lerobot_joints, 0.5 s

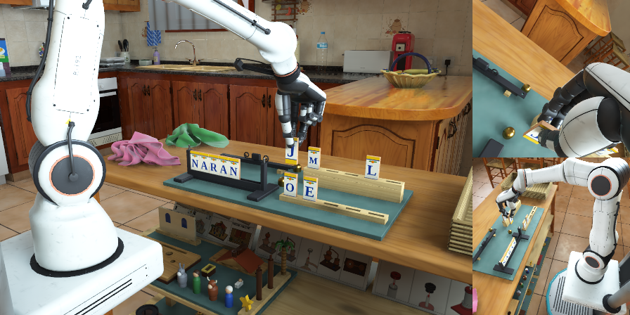R joints 26 6 108 18 39 -54, 619 -183 156, 1 -1 -100, 100 -1 1, 4, tips 21 53 177, 34 78 178, 9 79 178, -14 58 81, -31 59 73. Torso joints 395. Camera -351 -650 425, 79 54 -29, 56 -83 -1
{"j1.pos": 25.5, "j2.pos": 6.3, "j3.pos": 108.5, "j4.pos": 17.7, "j5.pos": 38.5, "j6.pos": -54.1, "grip.pos": 3, "thumb_x.pos": 21.2, "thumb_y.pos": 53.3, "thumb_z.pos": 176.6, "index_x.pos": 34.0, "index_y.pos": 77.5, "index_z.pos": 178.2, "middle_x.pos": 9.2, "middle_y.pos": 78.7, "middle_z.pos": 178.0, "ring_x.pos": -14.0, "ring_y.pos": 58.4, "ring_z.pos": 81.0, "little_x.pos": -30.8, "little_y.pos": 58.9, "little_z.pos": 73.3, "t1.pos": 394.8}

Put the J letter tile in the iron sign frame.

{"j1.pos": 17.1, "j2.pos": -4.6, "j3.pos": 123.2, "j4.pos": 14.4, "j5.pos": 31.4, "j6.pos": -41.7, "grip.pos": 0, "thumb_x.pos": 22.4, "thumb_y.pos": 62.8, "thumb_z.pos": 173.3, "index_x.pos": 32.7, "index_y.pos": 72.7, "index_z.pos": 176.6, "middle_x.pos": 8.8, "middle_y.pos": 73.9, "middle_z.pos": 176.0, "ring_x.pos": -15.0, "ring_y.pos": 61.6, "ring_z.pos": 79.2, "little_x.pos": -30.3, "little_y.pos": 58.9, "little_z.pos": 72.8, "t1.pos": 394.8}
